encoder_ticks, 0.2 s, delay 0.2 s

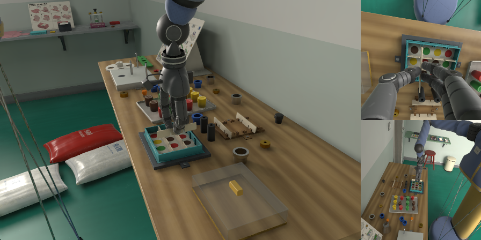R joints 82 65 -115 128 -61 -21 71, 490 -344 87, 2 8 -100, 24 97 8, 0, tips 0 -10 176, 15 10 178, -15 10 178. Torso joints 883. Camera 92 -931 460, 52 73 -45, 80 -60 -4
2984,2790,739,3504,1353,1812,2857,0,0,-10,176,15,10,178,-15,10,178,883

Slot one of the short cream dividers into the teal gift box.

2976,2784,719,3498,1379,1794,2880,0,0,-2,173,15,3,175,-15,3,175,882
